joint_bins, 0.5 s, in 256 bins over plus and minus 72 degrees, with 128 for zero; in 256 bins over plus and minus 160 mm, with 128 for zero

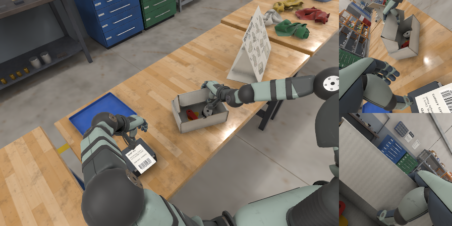R joints 131 8 43 96 31 25 -3, 639 -22 149, 42 20 -89, 91 1 43, 50, tips 14 8 104, 17 70 105, 3 70 105, -11 71 102. L joints 170 24 -19 106 -21 -40 -56, 467 307 204, 1 0 -100, -71 71 -1, 45, tips 13 -10 105, 17 -68 105, 4 -68 105, -10 -68 102. Torso joints 616. Base. Camera 25 268 814, 64 -12 -76, -26 -96 -7

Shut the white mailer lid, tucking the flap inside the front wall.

122 124 123 146 128 173 136 116 128 128 128 128 128 128 128 128 128 128 128 128 128 128 128 128 128 128 128 143 128 128 128 128 128 128 128 128 128 128 128 128 128 128 128 128
